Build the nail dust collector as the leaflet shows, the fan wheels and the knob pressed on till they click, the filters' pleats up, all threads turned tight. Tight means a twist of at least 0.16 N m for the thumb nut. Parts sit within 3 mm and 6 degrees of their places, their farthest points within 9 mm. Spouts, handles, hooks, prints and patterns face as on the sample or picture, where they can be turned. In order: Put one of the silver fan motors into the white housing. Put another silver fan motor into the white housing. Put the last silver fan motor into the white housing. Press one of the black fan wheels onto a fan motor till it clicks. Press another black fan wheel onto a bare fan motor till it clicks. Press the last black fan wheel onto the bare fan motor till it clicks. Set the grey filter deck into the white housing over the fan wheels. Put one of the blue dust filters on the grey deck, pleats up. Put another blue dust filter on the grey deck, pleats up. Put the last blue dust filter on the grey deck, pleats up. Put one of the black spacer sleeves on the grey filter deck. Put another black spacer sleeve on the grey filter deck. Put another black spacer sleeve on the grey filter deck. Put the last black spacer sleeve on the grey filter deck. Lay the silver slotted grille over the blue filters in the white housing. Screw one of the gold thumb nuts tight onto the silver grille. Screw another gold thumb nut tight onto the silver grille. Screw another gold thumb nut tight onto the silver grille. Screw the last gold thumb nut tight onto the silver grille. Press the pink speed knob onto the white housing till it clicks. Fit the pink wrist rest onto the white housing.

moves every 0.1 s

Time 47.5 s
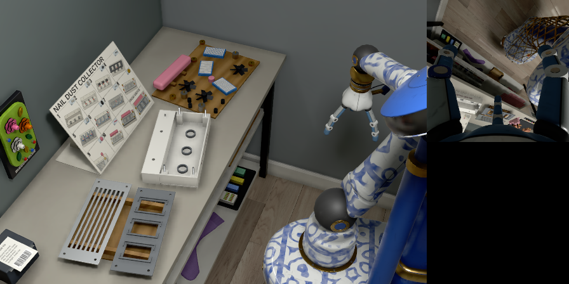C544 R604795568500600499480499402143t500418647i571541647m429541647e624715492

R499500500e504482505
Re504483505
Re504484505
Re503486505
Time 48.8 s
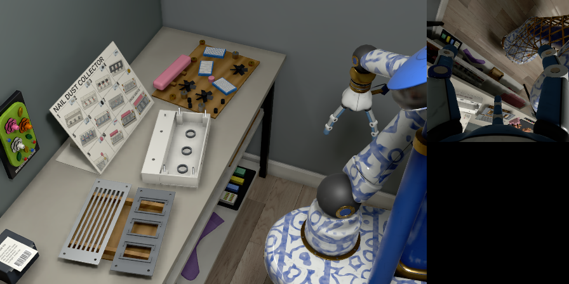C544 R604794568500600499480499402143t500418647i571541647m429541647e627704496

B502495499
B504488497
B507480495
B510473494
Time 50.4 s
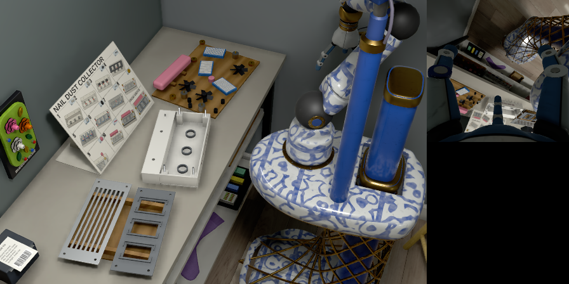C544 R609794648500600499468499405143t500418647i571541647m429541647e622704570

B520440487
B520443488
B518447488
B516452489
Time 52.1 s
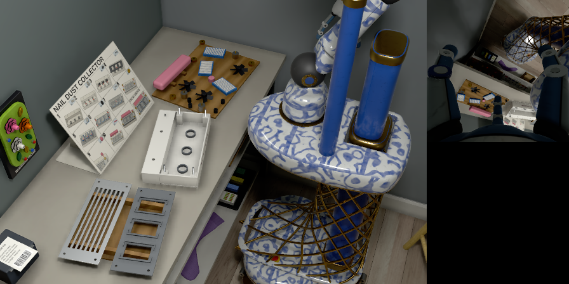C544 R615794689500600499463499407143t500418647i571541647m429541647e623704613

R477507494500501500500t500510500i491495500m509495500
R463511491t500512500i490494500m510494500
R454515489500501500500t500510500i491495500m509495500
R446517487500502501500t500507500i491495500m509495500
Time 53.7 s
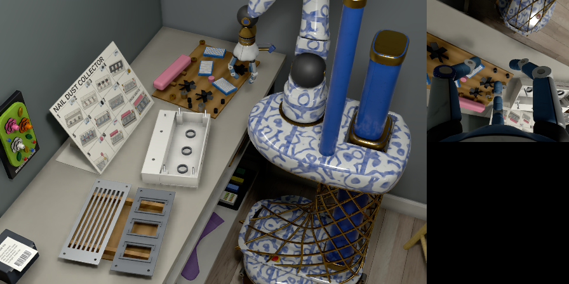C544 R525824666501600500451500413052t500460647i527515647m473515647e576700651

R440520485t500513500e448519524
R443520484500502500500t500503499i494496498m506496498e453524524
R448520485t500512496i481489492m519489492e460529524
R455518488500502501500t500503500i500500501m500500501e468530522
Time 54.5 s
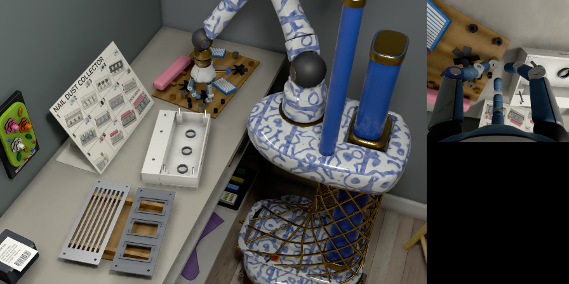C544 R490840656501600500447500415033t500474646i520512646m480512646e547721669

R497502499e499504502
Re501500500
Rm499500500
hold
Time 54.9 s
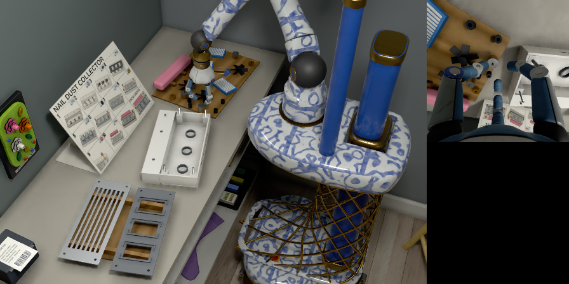C544 R489840656500600500447500415039t500473646i523514646m477514647e547722669

hold
R499503503
R498506507
R497506508
R497506506e500510508
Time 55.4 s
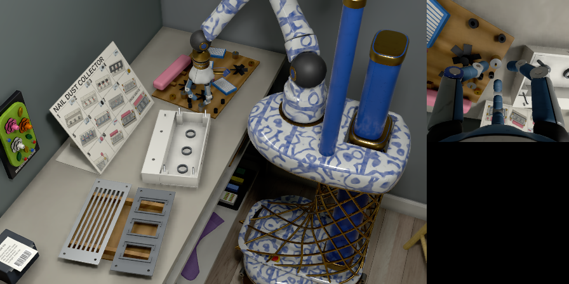C544 R488842658500600499447500415039t500473646i523514646m476514647e546724671

R498509504e500512510
R500513502e499513509
R500515500e497512506
R500515499e497514507
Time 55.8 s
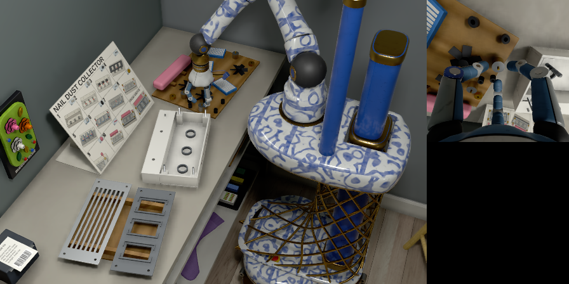C544 R488847659500600500447500415039t500473646i523514646m476514647e546730674

R500513499e499514508
R500510500e501512508
R500507500e500508505
R500504500
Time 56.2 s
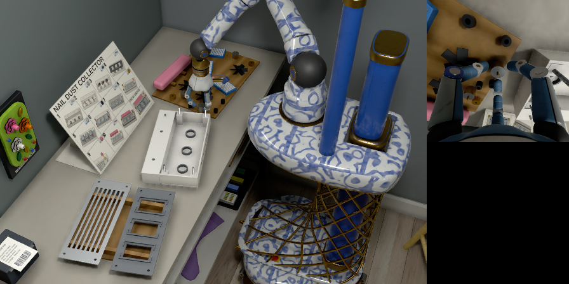C544 R488852659500600500447500415039t500473646i523514646m476514647e545735677

R500502500
hold
R500500500
hold
Rt500502500i498499500m502499500
Rt500508500i493496500m507496500
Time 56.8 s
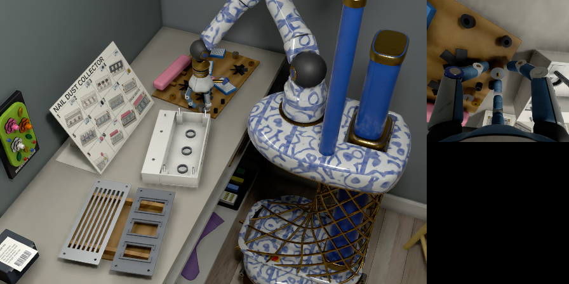C544 R488852659500600500447500415037t500474646i523513646m477513647e545735677

Rt500511500i490494500m510494500
Rt500502500i498499499m502499499
Rt500505498i493495497m508496497
Rt500510495i486492492m514492492
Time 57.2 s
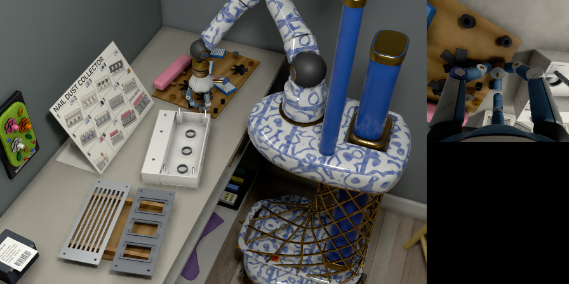C544 R488852659500600500447500415024t500480646i517510646m483510646e545735677

R500499500t500515493i482490490m519489490
R500492500m517490490
R500484500
R501478500t500513494
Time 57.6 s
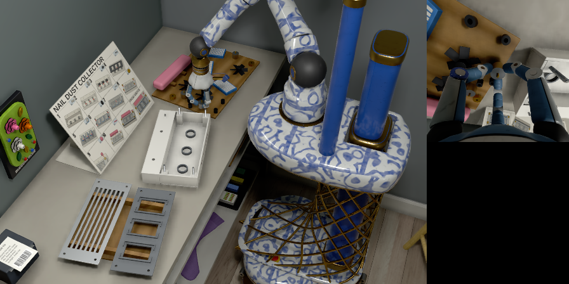C544 R488848659500600500447500415022t500481646i516509645m484510646e546733677

R500478500
R500486500
hold
R500499500
hold
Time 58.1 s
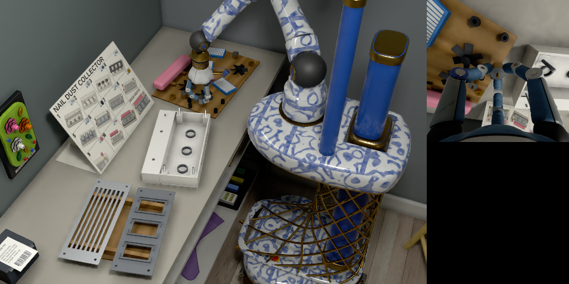C544 R488843659500600500447500415022t500481646i516509645m484510646e549730676

hold
B499494500
B498486499
Rm516489491 B497481499
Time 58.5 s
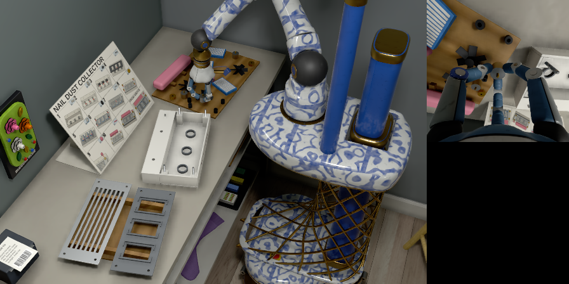C544 R490843663500600500447500415022t500481646i516509645m484510646e550730678

B498486499
hold
hold
hold
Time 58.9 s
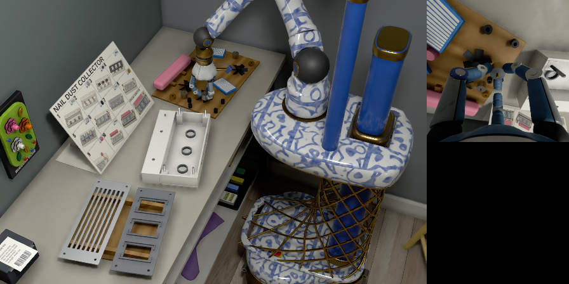C544 R491843665500600500447500415022t500481646i516509645m483509646e552730681

hold
hold
hold
R500489499500499500500
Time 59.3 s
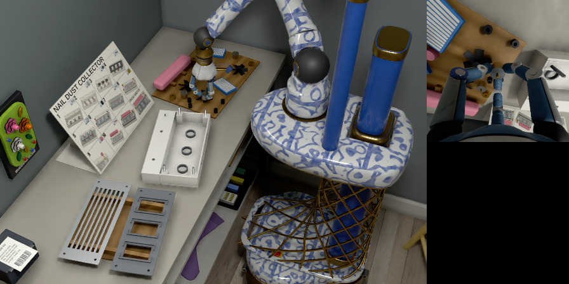C544 R491843665500600500447500415022t500481646i516509645m483509646e552730681

R499477496500498500500
R497469485500496500500
R494467473500495500500
R491475460500494500500
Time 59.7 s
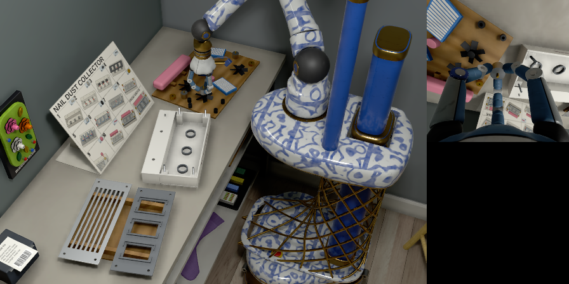C544 R489830656500600500453500412022t500481646i516509645m483509646e554723677

R489486451500493500500i484491492m516489491
R489496447499492500500
R489502446499492500500
R489507446499492500500
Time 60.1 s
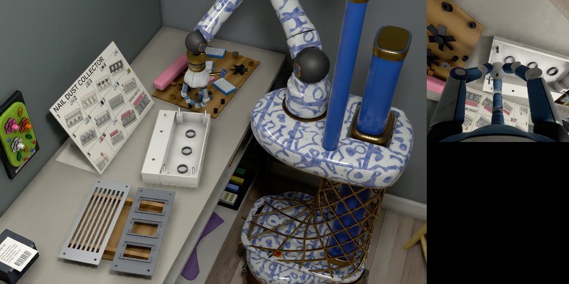C544 R485829637500600500462500408022t500481646i516509646m483509646e544721671

R489508446500492500500e463504479
R489508446500492500500e462505476
R489508446499492500500e463508476
R489509447499493500500
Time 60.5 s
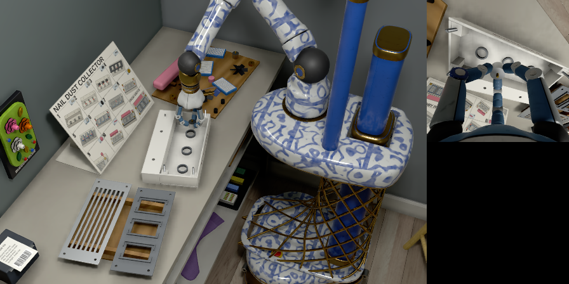C544 R480833611500600500474500403022t500481646i516509646m483509646e528723661

R489509447500493500500
R490509447500493500500e466524479
R490510450499493500500e466546494
R492509458499494500500e469570509
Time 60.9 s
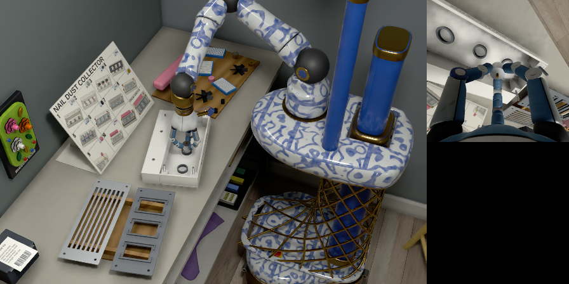C544 R476837590501600500484500401022t500481646i516509646m483509646e513735653

R493509466499496501500e474594515
R495506479e485583512
Re495544505
hold
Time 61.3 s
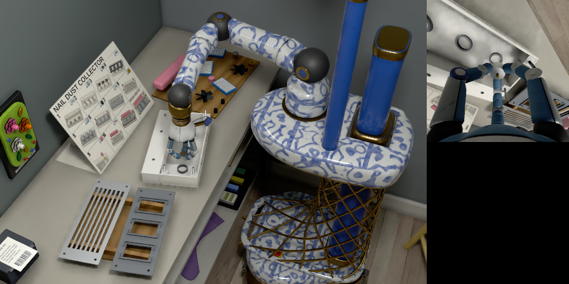C544 R474839582500600500486500401022t500481646i516509646m483509646e505765657

hold
hold
hold
R500497501
R498492504
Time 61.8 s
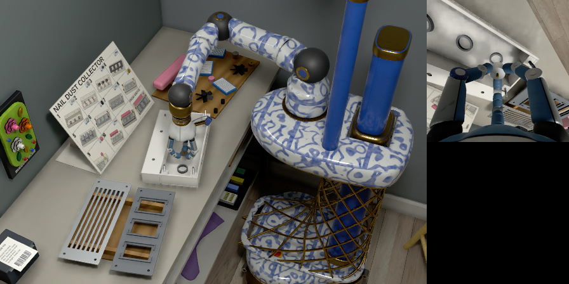C544 R474838583500600500486500401022t500481646i516509646m483509646e506765657

R497484508t500514493i485490492m516489491e505484504
R496476511e508475506
R497468514e511468506
R497462517e516463509
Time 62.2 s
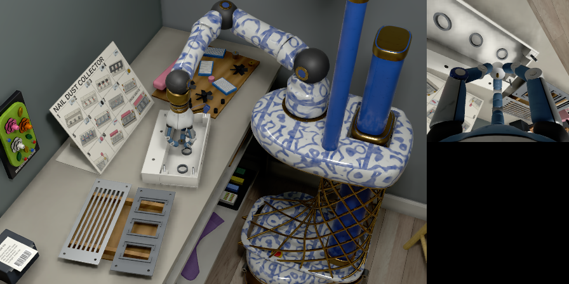C544 R473829587500600499486499401022t500481646i516509646m483509646e509755660

R500456519e520457507
R503451520e525452506
R507448520e531448503
R511446518e536445499
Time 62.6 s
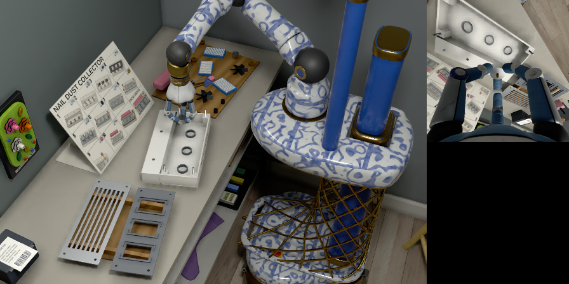C544 R475806596500600499487499401022t500481646i516509646m483509646e520735662

R516446514500499500500e541444494
R521449510e545444487
R525455505501498500500e548446479
R526464500e549449471
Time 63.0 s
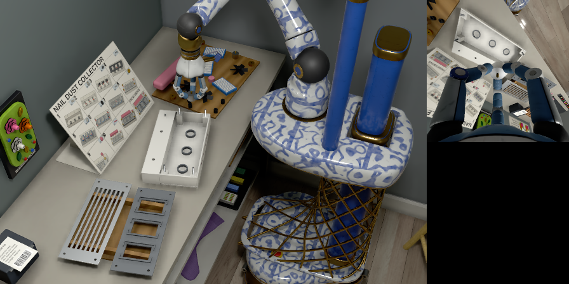C544 R484786599499600500489500401022t500481646i516509646m483509646e539712658

R526473495e548454462
R524483491e545459454
R521493489e540466448
R517500489e534473444
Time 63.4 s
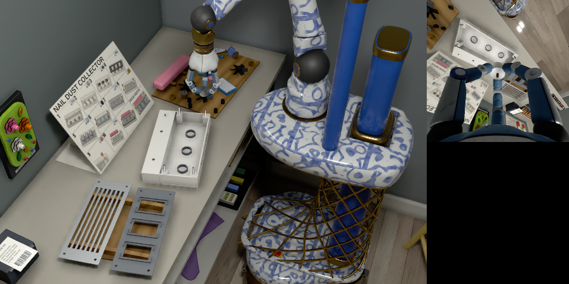C544 R493781596499600500489500401022t500481646i516509646m483509646e558694639

R514506490500502499500e529480441
R510510492e522487444
R507512493500502500500e514493456
R506514495500503500500e507497469
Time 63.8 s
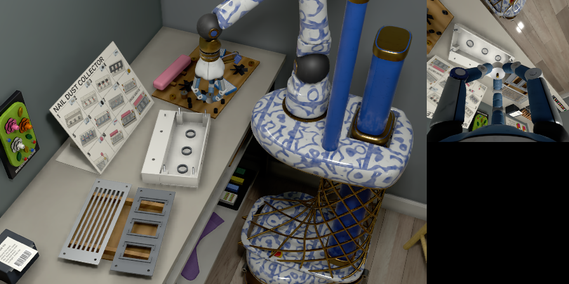C544 R498786591500600500486500401022t500481646i516509646m483509646e568688617

R506516496500503500500e502499478
R505518497499503500500
R505521498499504500500
R504523500500505500500e494502484
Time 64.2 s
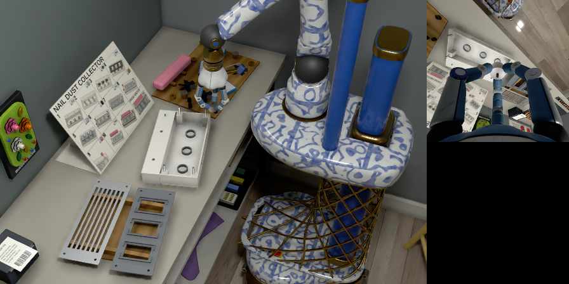C544 R500794590500600500481500402022t500481646i516509646m483509646e568688608

R504524501500505500500e492502486
R504523503500505500500e492502487
R503518503500504500500e493502489
R502511502
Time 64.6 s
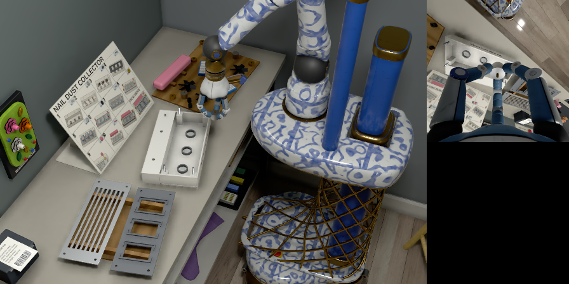C544 R502803591500600500474500403022t500481646i516509646m483509646e564689602

hold
hold
hold
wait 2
R499500500
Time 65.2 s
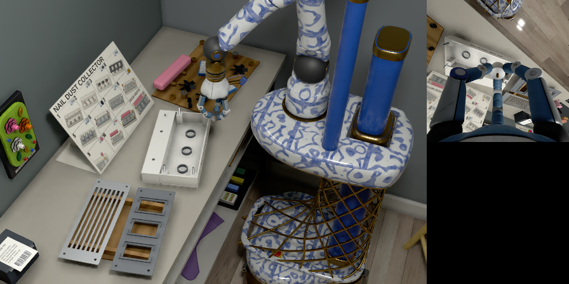C544 R502804591500600500474500403022t500481646i516509646m483509646e564689601

R495501500
R490503500500499500500
R485505500500498501500e486504490
R481508500500497501500e481506492
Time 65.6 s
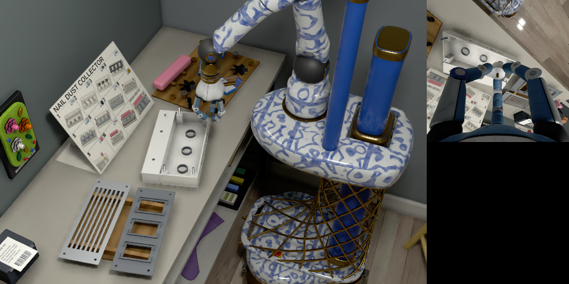C544 R498805591500600500476500403022t500481646i516509646m483509646e561690597

R478512500500497500500e475508491
R475517498500496500500e470511492
R473523496500496501500m515489492e465513496
R473530494500495501500e460515500
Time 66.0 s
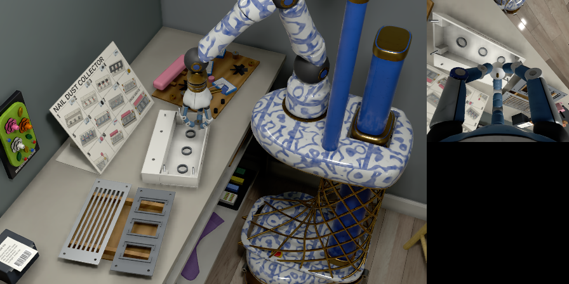C544 R488813590500600500481500402022t500481646i516509646m483509646e548695594

R474537491500495501500e456519503
R476543487500496501500e455524505
R479546484500497501500e455528506
R482543482499498501500e460528504
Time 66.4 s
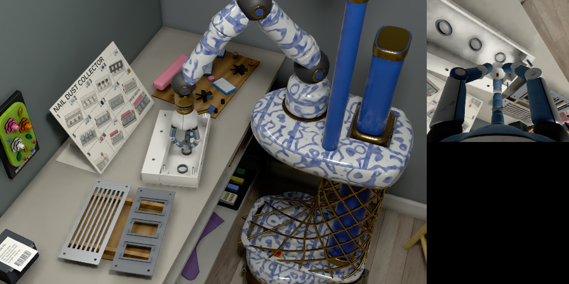C544 R477833584501600501487501401022t500481646i516509646m483509646e529705595

R486535483499499501500e470524501
R491524487e481517499
R496512493e491509499
Re497502500
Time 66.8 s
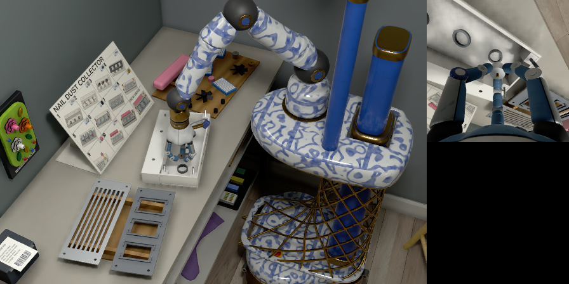C544 R474842580500600500487500401022t500481646i516509646m483509646e519713595

hold
R500499500
hold
R500501501
R501504504
R501506506
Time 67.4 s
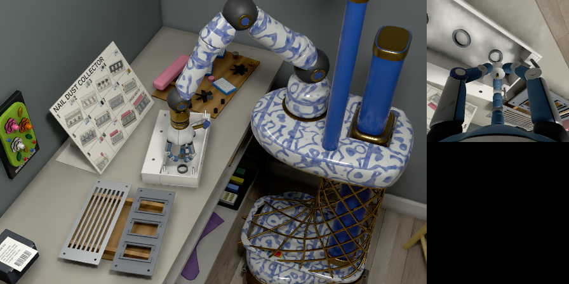C544 R474842580500600500488500401022t500481646i516509646m483509646e519713595

hold
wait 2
R500500500
hold
hold
